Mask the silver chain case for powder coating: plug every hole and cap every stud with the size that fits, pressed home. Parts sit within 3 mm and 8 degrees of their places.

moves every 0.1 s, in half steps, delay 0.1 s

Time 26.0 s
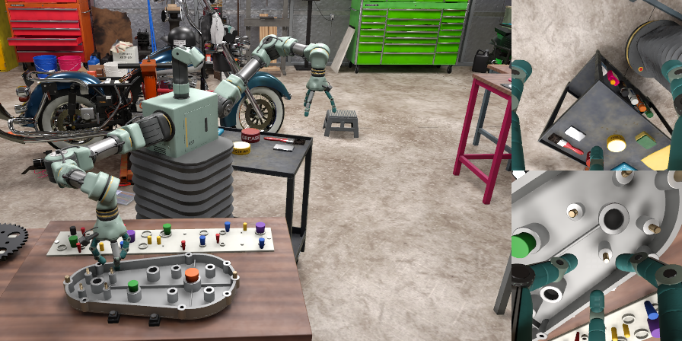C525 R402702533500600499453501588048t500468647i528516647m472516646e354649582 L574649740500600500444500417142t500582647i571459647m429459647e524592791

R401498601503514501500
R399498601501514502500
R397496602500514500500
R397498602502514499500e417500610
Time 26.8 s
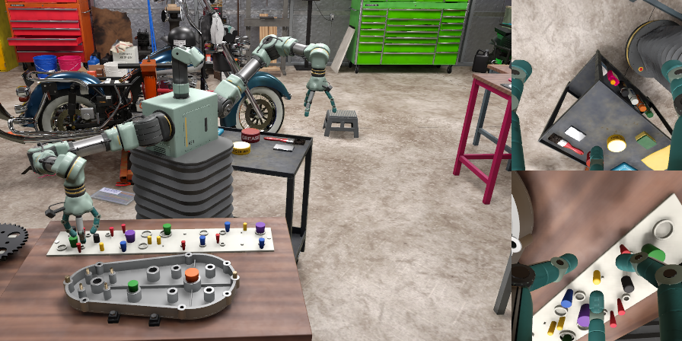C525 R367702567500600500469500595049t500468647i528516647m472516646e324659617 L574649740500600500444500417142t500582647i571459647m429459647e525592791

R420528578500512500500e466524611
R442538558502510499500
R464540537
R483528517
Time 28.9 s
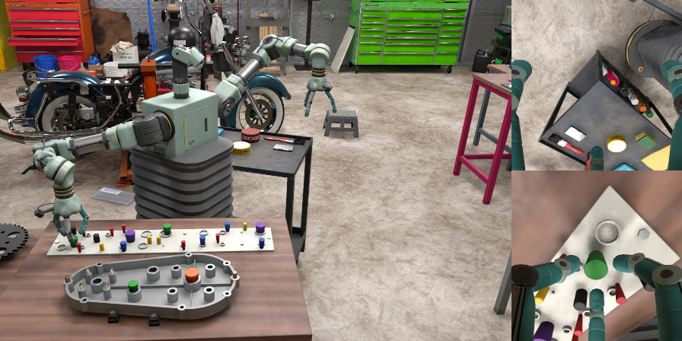C525 R353713581500600500476500597041t500472647i525514647m475515646e317664640 L574650740500600500444500417142t500582647i571459647m429459647e525592790

R499514503t500505500i495498500m504498500
Rt500505500i495497500m504498500
Rt500505500i495497500m504497500
R498496501t500505500i495497500m504497500
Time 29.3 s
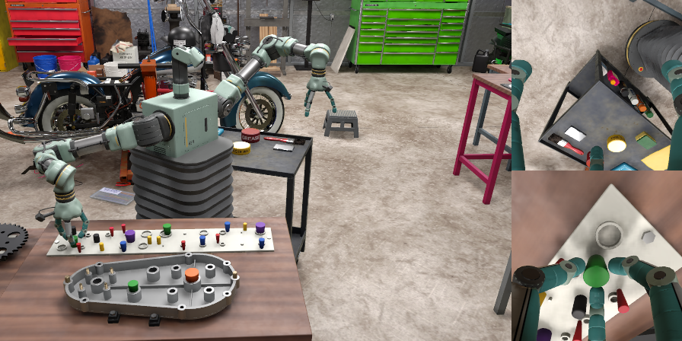C525 R353716581500600500476500597030t500478647i519511647m479512646e317666641 L574650740500600500444500417142t500582647i571459647m429459647e525592790

R498484501t500505500i495497500m504497500e496480500
R499470498t500500499i500499500m504498500
R512448485500494500500t500503498i496497497m503498498
R524434466500486500500t500507497i491494495m507496496
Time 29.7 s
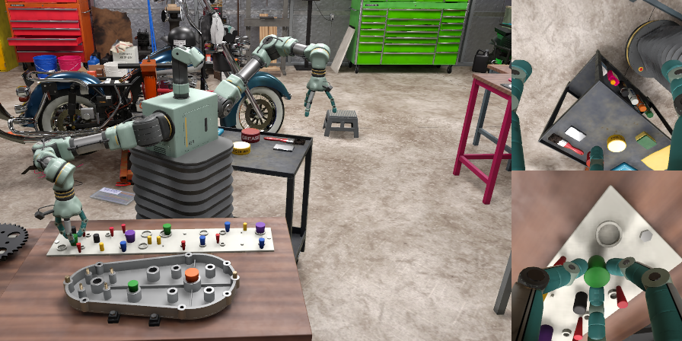C525 R353713581500600500476500597025t500480647i518510648m481511647e317664641 L574650740500600500444500417142t500582647i571459647m429459647e525592790

R542430440500482500500i491495496
R555438418500480500500t500505498i493497497m505497498e530460395
R567450403500480500500e542468382
R570462395500480500500i494496497e552474381
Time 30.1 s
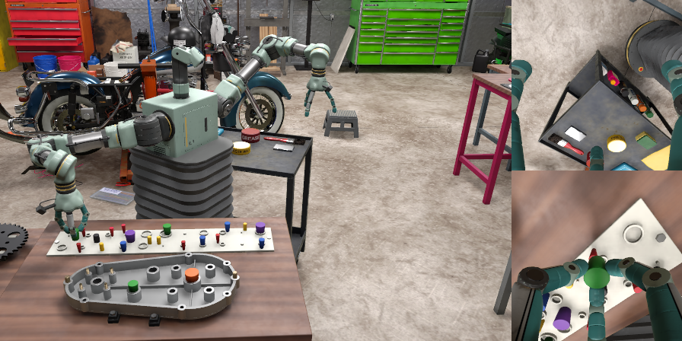C525 R360702570500600500466500594024t500481646i516510647m482511646e319656628 L574650740500600500444500417142t500582647i571459647m429459647e525592790

R572474395500480500500e560478384
R572480395498480501500
R572488395498480501500
R572492395498480501500
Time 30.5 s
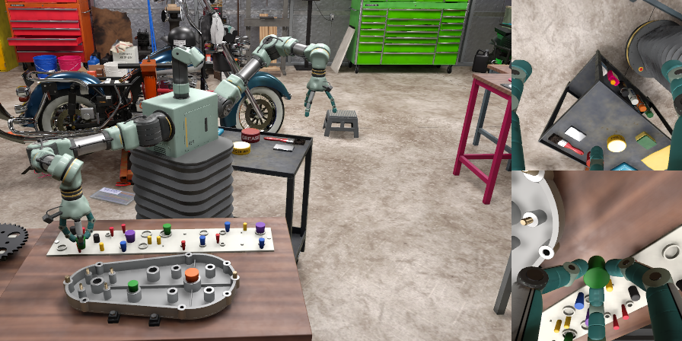C525 R373698551500600501455499589024t500481646i516510647m482510646e329651608 L574650740500600500444500417142t500582647i571459647m429459647e525592790

R573496392497480499500t500506498i493496497m506496497
R572500395497480499500i492495497m507496497
R567508403497480499500t500507497i492495496m508495496
R556516420498482501500
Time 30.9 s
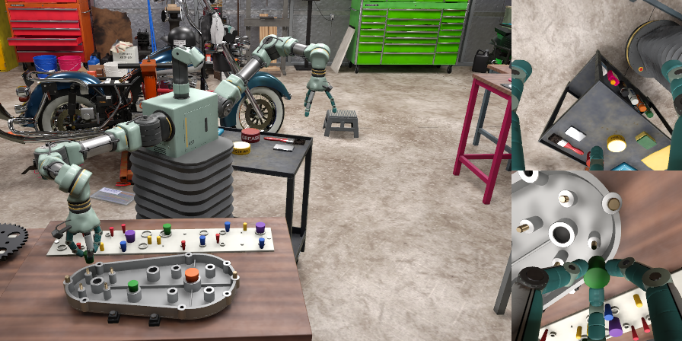C525 R386698532500600500444500583023t500481646i516510647m482510646e343648591 L574650740500600500444500417142t500582647i571459647m429459647e525592791

R538522448498488501500
R519524472
R505516492
R500508500
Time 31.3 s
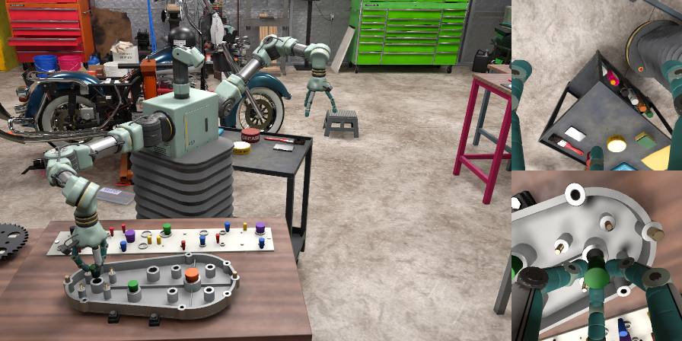C525 R392702522500600500439500579023t500481646i516510646m482510646e354647582 L574650740500600500444500417142t500582647i571459647m429459647e524592791

hold
hold
hold
hold
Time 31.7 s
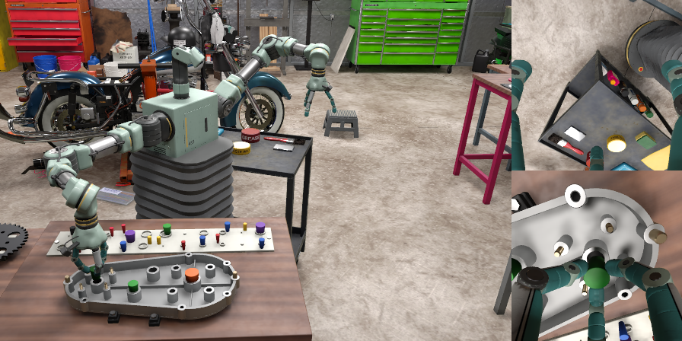C525 R392703522500600500439500579023t500481646i516510646m482510646e354647582 L574649740500600500444500417142t500582647i571459647m429459647e524592791

hold
R500494504
hold
hold
hold
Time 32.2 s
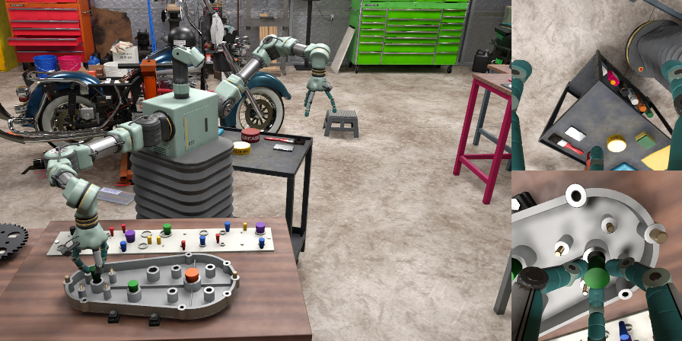C525 R392703522500600500439500579023t500481646i516510646m482510646e354647582 L574649740500600500444500417142t500582647i571459647m429459647e524592791

R501504502
R503512501
R503518501
R501518502
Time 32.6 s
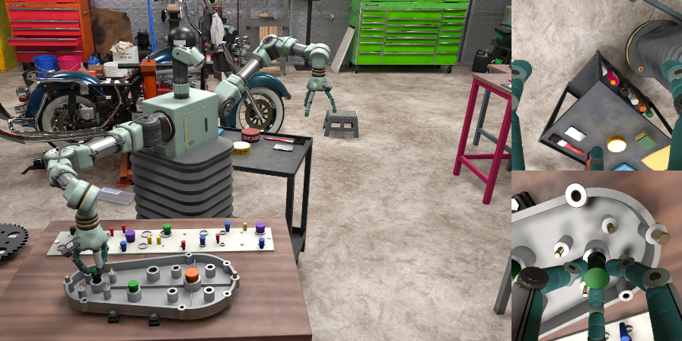C525 R393704522500600500439500579023t500481646i516510646m482510646e354647582 L574650740500600500444500417142t500582647i571459647m429459647e524592791

R499512503
hold
hold
hold
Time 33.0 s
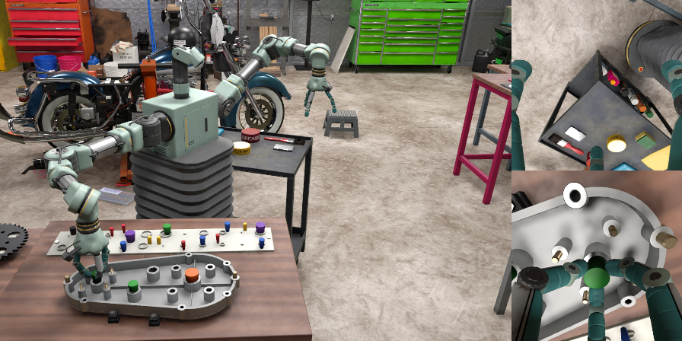C525 R393707522500600500439500579023t500481646i516510646m482510646e354647582 L574649740500600500444500417142t500582647i571459647m429459647e524592791

R499508503t500509496i489493494m511493495
R499518503t500517492i479487487m520488488
R499522503t500525486i470482478m530482479
R499522503t500525485i469482477m530482478
R499534503t500525486i470482478m529482479
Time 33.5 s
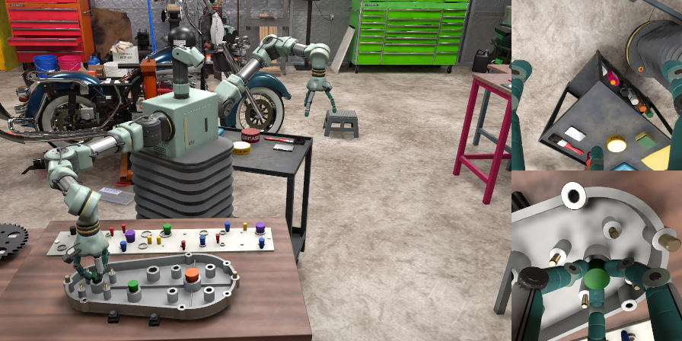C525 R392709522500600499439501579021t500482646i516509646m483510645e354648582 L574649740500600500444500417142t500582647i571459647m429459647e524592791

R499544503i469482478m529483480
R499544503
R499538503
R498516501
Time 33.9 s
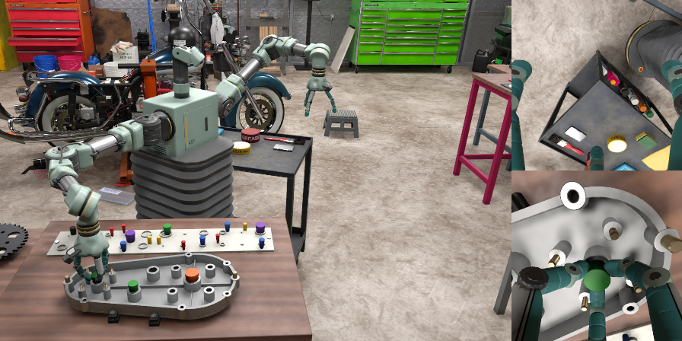C525 R392710522501600497439503579020t500482645i516508645m484510644e354648582 L574650742500600500444500417142t500582647i571459647m429459647e525592790

R498492501
R499488503
hold
hold
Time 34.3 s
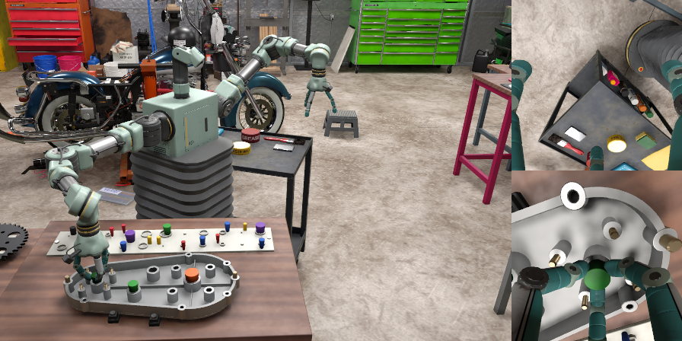C525 R392709522500600499439500579021t500483645i516509646m484511645e355648582 L574650740500600500444500417142t500582647i571459647m429459647e525592790

Ri469481477m529481479
R500492504
Rt500519490i475486484m523486485
R501494504t500507497i491495496m508495496
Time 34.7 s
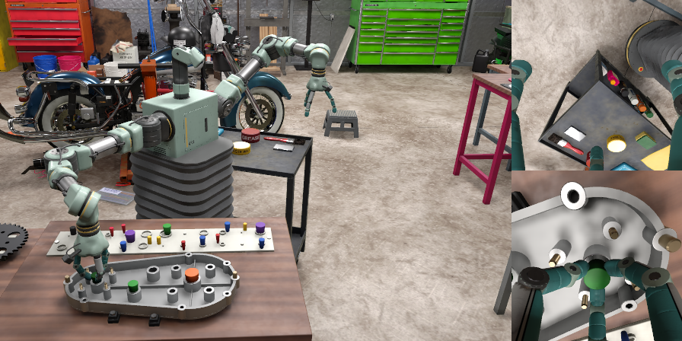C525 R392709522500600500439500579021t500482646i516509646m484510645e354647582 L574649740500600500444500417142t500582647i571459647m429459647e524592791

R501496504t500499500i500501500m500501500
Rt500498500i501501500m498501500
R500492504t500497500i502501500m498501500
R498476507t500497500i502502500m497502500
R495458515t500497499i502502499
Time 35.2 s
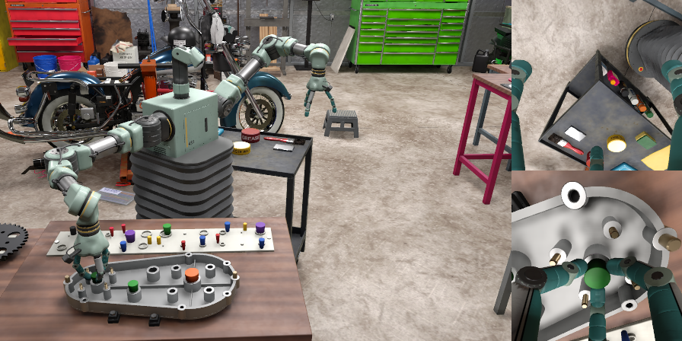C525 R393709522500600500439500579027t500479646i518510647m481512646e354647582 L574649740500600500444500417142t500582647i571459647m429459647e524592791

R488456547t500499499m499500500e468506523 Le501500497
R477468583t500499500i502501500
R469484614t500498501m499499501
R464492626i502501501m499500501
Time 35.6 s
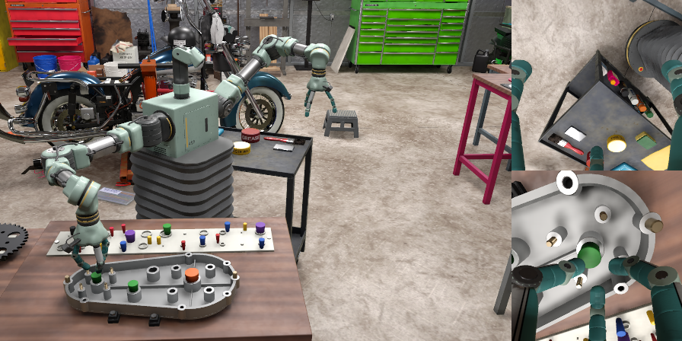C525 R391703528500600499439500579031t500477645i520512646m480513646e349648585 L574650740500600500444500417142t500582647i571459647m429459647e524592791

R463496631502500499500m498500501
R464500633t500499500e426514583
R466508632t500499500e431516585
R467516630e438522587
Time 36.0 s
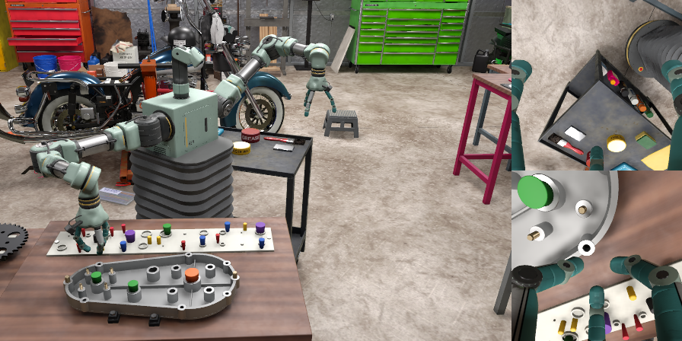C525 R385702550500600499439501579034t500475646i522513647m478513647e335649599 L574649740500600500444500417142t500582647i571459647m429459647e524592791

R468526616e446522584
R473534600e459524573
R481542571
R489544545
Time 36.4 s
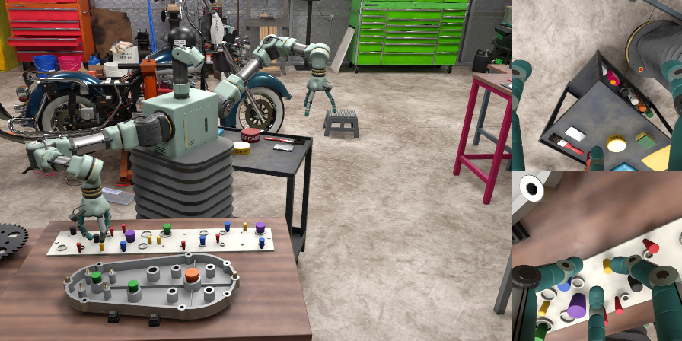C525 R380706570500600499439500579035t500474646i522513647m478513647e325653614 L574649740500600500444500417142t500582647i571459647m429459647e525592791

R495530521
R496516508
hold
hold
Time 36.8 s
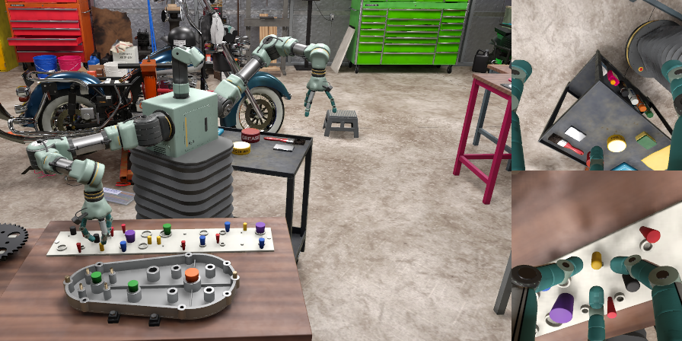C525 R379712576500600500439500579035t500474646i522513647m478513647e323656619 L574650740500600500444500417142t500582647i571459647m429459647e525592790

hold
hold
hold
R498498501
hold
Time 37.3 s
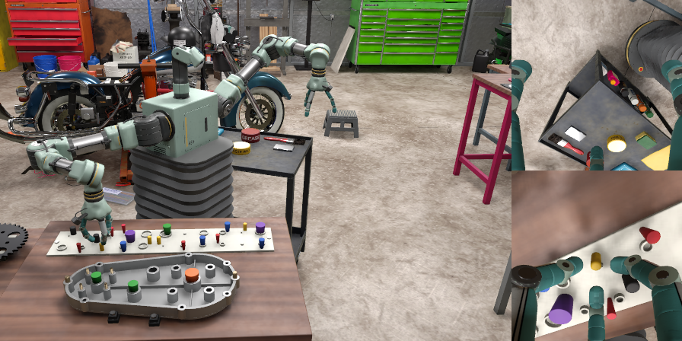C525 R378712576500600500439500579035t500474646i522513647m478513647e323656619 L574650740500600500444500417142t500582647i571459647m429459647e525592791

hold
R498498501
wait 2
R499510503t500505500i495497500m505498500
R499524503
R498528501m505497500
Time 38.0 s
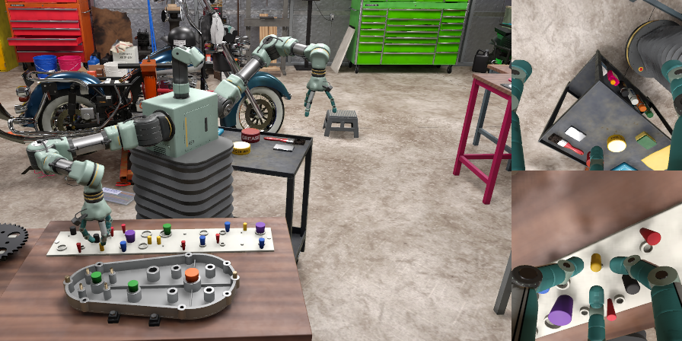C525 R378714576500600500439500579031t500477646i520512647m480512647e323656619 L574650740500600500444500417142t500582647i571459647m429459647e525592791

R498524501t500505500i495497500m505497500
Ri495497500m505497500
Rt500505500i495497500m505497500
Rt500505500i495497500m505497500
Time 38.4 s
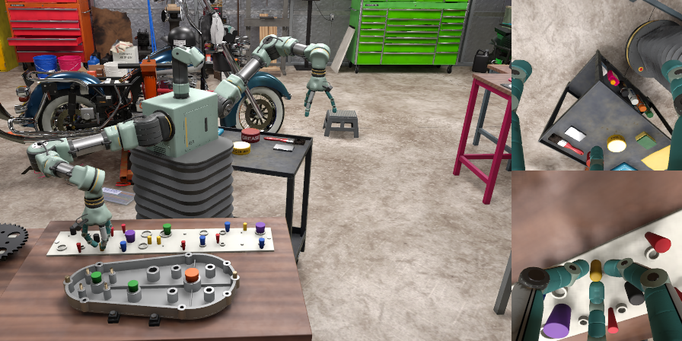C525 R378718576500600500439500579018t500482646i514509647m485509647e323657619 L574650740500600500444500417142t500582647i571459647m429459647e525592791

Rt500505500i495497499m505497499
Rt500505500i495497499m505497499
Rt500501500i498498499m503498499
R498486501t500504497i494496496m506496496
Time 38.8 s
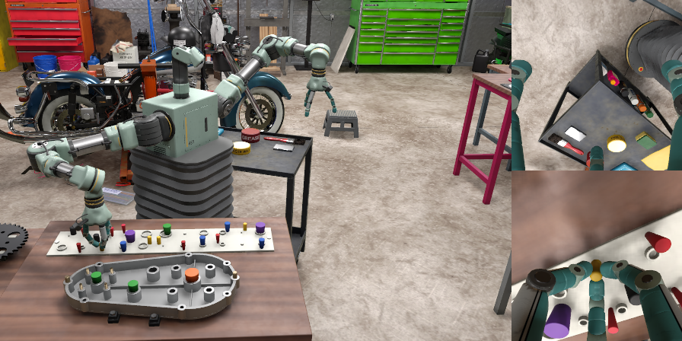C525 R378718576500600500439500579010t500486647i511507647m489507647e323657619 L574650740500600500444500417142t500582647i571459647m429459647e525592791

R499472498t500506496i491494494m509495494e502498495
R501450485500506500500i491495495m509495495
R505432466500514500500i492496496m508496496
R506426436500522500500
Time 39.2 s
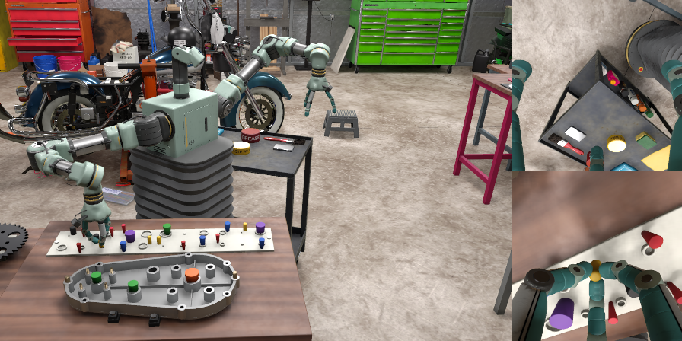C525 R378712574500600500440500580009t500486646i510506646m490506646e323657618 L574650740500600500444500417142t500582647i571459647m429459647e525592791

R510432411500524500500m507495496
R511444391500524500500e546478423
R512456383500522500500
R513468378500522500500
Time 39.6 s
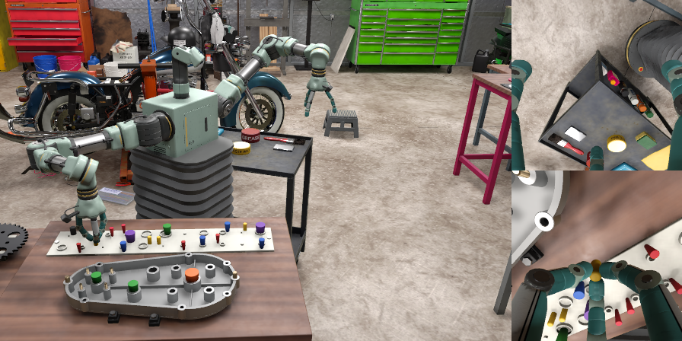C525 R380701559500600500452500588009t500486646i510506646m490506646e328651608 L574650740500600500444500417142t500582647i571459647m429459647e525592790

R513478380498522501500
R512488389498524501500
R510494405498522501500
R507502431498516501500
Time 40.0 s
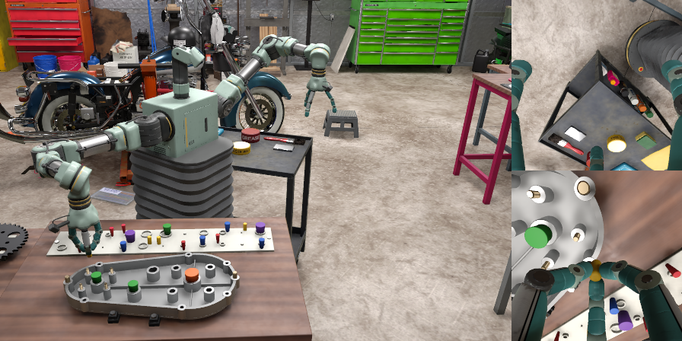C525 R382698538500600501465499594009t500486646i510506646m489506646e339648595 L574650740500600500444500417142t500582647i571459647m429459647e525592791

R503506461
R500506483
hold
hold
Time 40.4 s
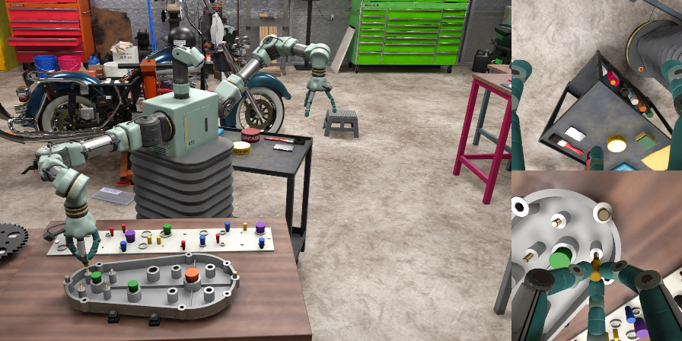C525 R383699530500600500470500595009t500486646i510506646m489506646e345648589 L574650740500600500444500417142t500582647i571459647m429459647e524592791

hold
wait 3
R500496504t500507497i493495496
hold
hold
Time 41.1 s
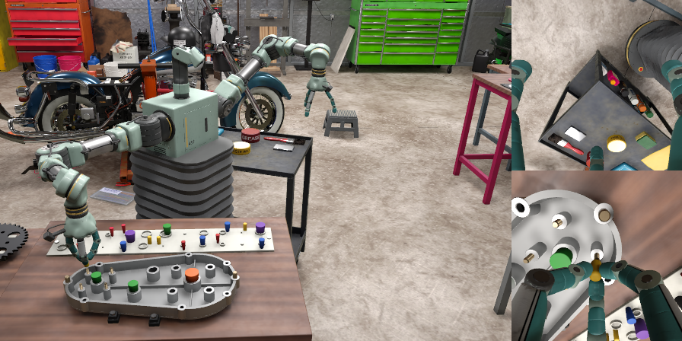C525 R383699530500600500469500595009t500486646i510506646m489506646e345648589 L574650740500600500444500417142t500582647i571459647m429459647e524592791

hold
R500506504
R500514506
R500522506
R500520504
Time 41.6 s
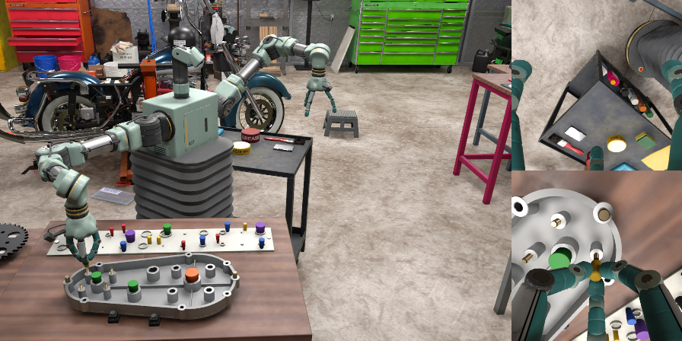C525 R383701531500600500470500595009t500486646i510506646m490506646e344648589 L574649740500600500444500417142t500582647i571459647m429459647e524592791

R499514503
hold
hold
hold
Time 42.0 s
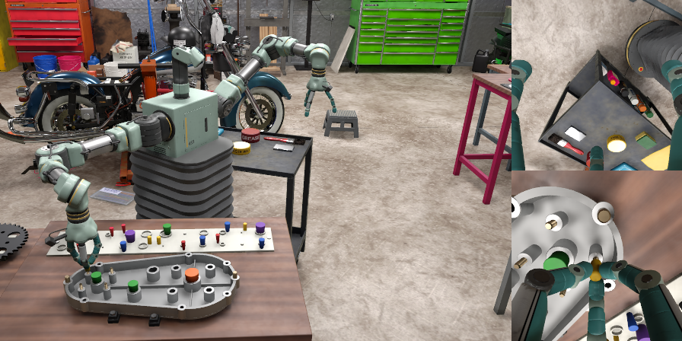C525 R383704531500600500470500595009t500486646i510506646m490506646e344648590 L574649740500600500444500417142t500582647i571459647m429459647e524592791

R500508504t500505497i495497497m505496497
R500518504t500502499i498499499m502499499
R499518503t500499500i501500500m499500500
R499506503t500498500i502501500m498501500
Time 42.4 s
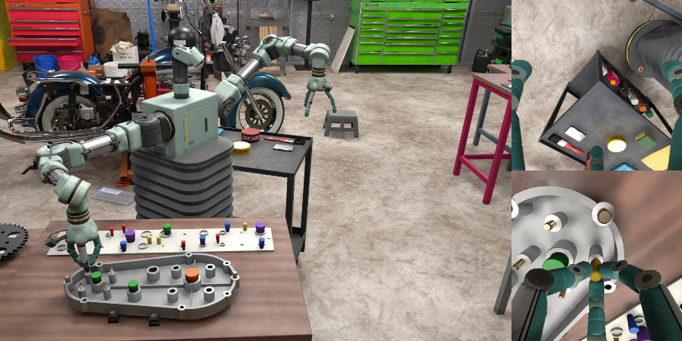C525 R383705531500600500469500595010t500486646i511506646m489506646e344648590 L574650740500600500444500417142t500582647i571459647m429459647e524592791

R499488503t500497500i502501500m497501500e504504499
R500476504i502501500m498501500e503504497
R501478502t500499500i502502500m498501500
Ri502502500m498501500
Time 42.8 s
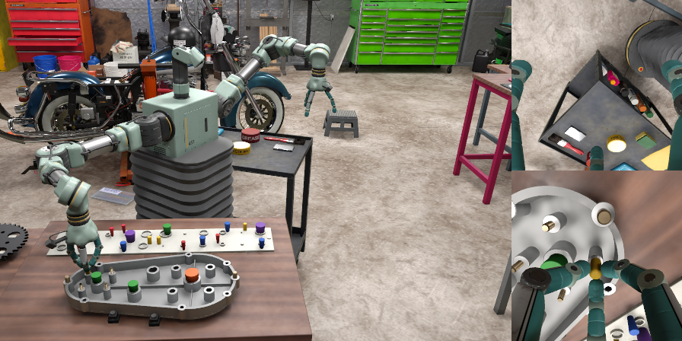C525 R383705531500600500469500595015t500483646i513507646m487507646e344649590 L574650740500600500444500417142t500582647i571459647m429459647e524592791

R499494503
Rm499501500
Ri501500500
R499494503t500504500i497498500m504498500
R501490502i496497500
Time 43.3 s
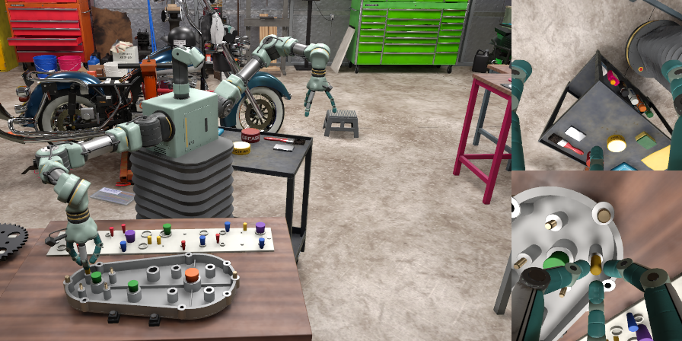C525 R383704531500600500469500595018t500483646i515509646m485508646e344649590 L574649740500600500444500417142t500582647i571459647m429459647e524592791

R500484500t500504500m504498500
Rt500504500i496497500m504498500
R498492501t500504500i496498500m504498500
R499498503t500504500i496498500m504498500
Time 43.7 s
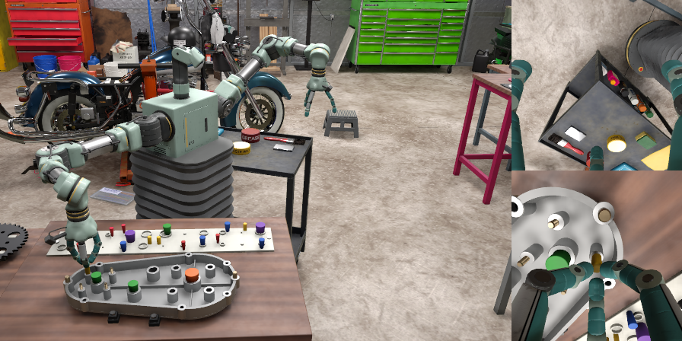C525 R383702531500600500469500595009t500488646i511506647m489506647e344649589 L574649740500600500444500417142t500582647i571459647m429459647e524592791

R499500503t500504500i495498500m505497500
R499502503t500504500i495497500m505497500
R499502503t500505500
R499508503t500503498i495497497m505497497
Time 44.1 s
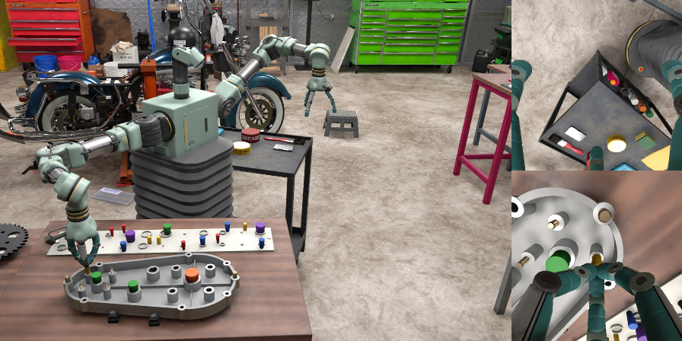C525 R383703531500600500469500595000t500492647i507504648m493504648e344649589 L574649740500600500444500417142t500582647i571459647m429459647e524592791

R499518503t500505498i493496496m507496496
R498530501t500505497i493496496
R496538501t500514492i482490488m518490488
R495540498t500523486i471484477m529484477
